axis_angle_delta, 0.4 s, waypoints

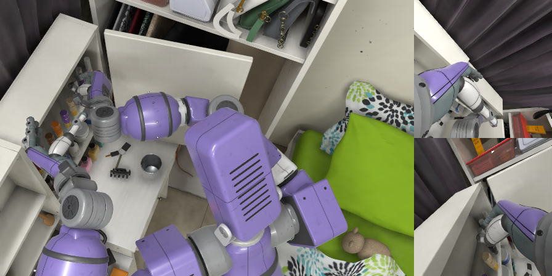R 616 215 509, 69 51 -52, 59 -81 0, 3, tips 15 33 124, 16 59 126, 6 44 65, -10 41 57. L 400 295 711, 86 -50 -11, -43 -83 36, 96, tips 15 12 123, 21 -106 124, 4 -106 125, -13 -107 122. Camera -61 283 1484, 35 -29 -89, -45 -89 12

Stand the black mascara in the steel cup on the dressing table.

right position: -3.8 -2.9 -0.9; rotation: -0.04 0.19 -0.98 1.5; gripper: 0.0; thumb: 0.1 1.1 -0.3; index: 0.2 -1.0 -0.3; middle: 0.0 0.0 -0.2; ring: 0.0 0.1 -0.1
left position: 0.0 0.0 0.0
